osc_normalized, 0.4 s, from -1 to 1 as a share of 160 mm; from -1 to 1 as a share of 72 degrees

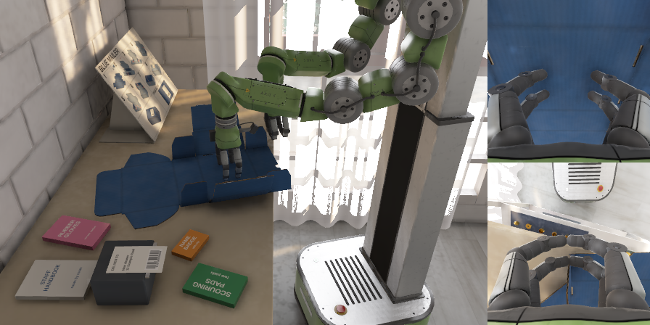R 329 -113 35, -8 0 -100, -1 100 0, 0, tips 18 -9 131, 18 5 131, -18 6 132, -18 -7 131. L 516 20 24, -1 0 -100, 0 100 0, 64, tips 19 40 141, 18 -40 141, -18 -40 141, -18 40 141. Base. Camera 698 1085 754, -17 -82 -55, -98 22 -2

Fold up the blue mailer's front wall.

[0.090, 0.000, 0.021, 0.001, 0.004, -0.001, 1.00, 0.000, 0.010, -0.009, 0.000, -0.025, -0.014, 0.000, -0.023, -0.012, 0.000, 0.024, -0.012, -0.008, 0.000, -0.164, 0.000, 0.000, 0.000, -0.01, 0.000, 0.000, 0.000, 0.000, 0.000, 0.000, 0.000, 0.000, 0.000, 0.000, 0.000, 0.000, 0.000, 0.000, 0.000]
